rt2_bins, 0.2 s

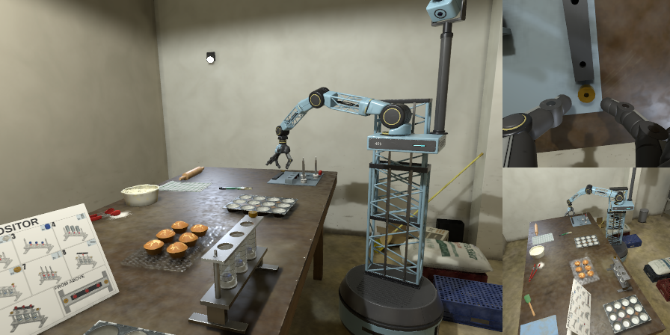R -135 -857 61, 0 0 -100, 11 -99 0, 41, tips 0 -33 175, 30 124 157, 0 31 178, -30 125 157. Base. Camera 2028 443 566, -79 -59 -20, -59 81 -3

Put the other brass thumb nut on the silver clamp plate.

0 128 128 114 128 128 128 186 128 128 128 128 128 128 128 128 128 128 128 128 128 128 128
